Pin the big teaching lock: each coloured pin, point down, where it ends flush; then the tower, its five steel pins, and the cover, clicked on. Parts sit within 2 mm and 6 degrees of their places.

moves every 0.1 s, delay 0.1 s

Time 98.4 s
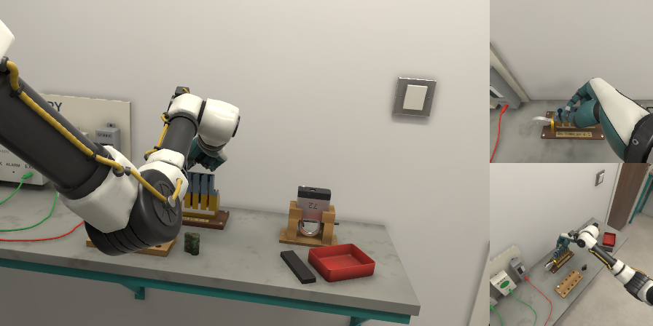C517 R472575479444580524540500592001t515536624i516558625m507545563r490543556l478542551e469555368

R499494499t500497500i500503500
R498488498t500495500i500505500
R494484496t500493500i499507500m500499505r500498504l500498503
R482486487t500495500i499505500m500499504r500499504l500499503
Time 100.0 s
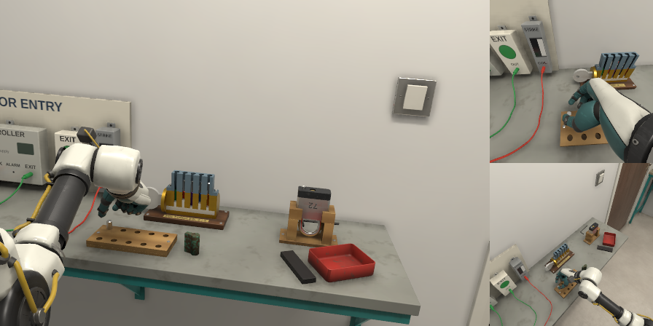C517 R435595453447580528546500589013t515528624i515566625m506544574r490540566l478539560e438575340

R499513500
R499506500
hold
hold
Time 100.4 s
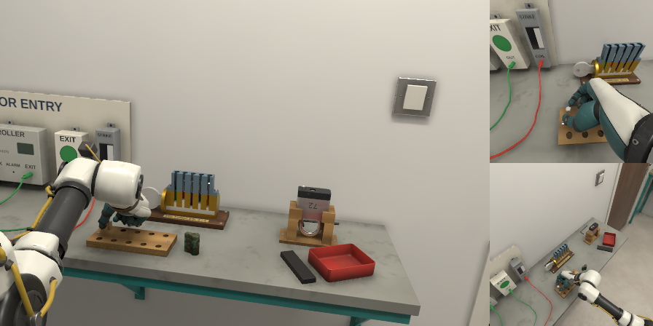C517 R435600453447580528546500589013t515528624i515566625m506544574r490540566l478539560e438575339

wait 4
R499499501
hold
hold
hold
Rt500504500i500495500
hold
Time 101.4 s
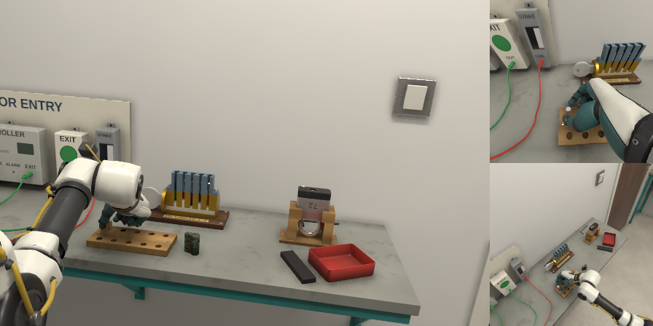C517 R435600453447580528546500589012t515528624i515566625m506544574r490540566l478539560e437575339

Rt500504500i500495500
Rt500504500i501495500
Rt500504500i501495500
Rt500504500i501495500
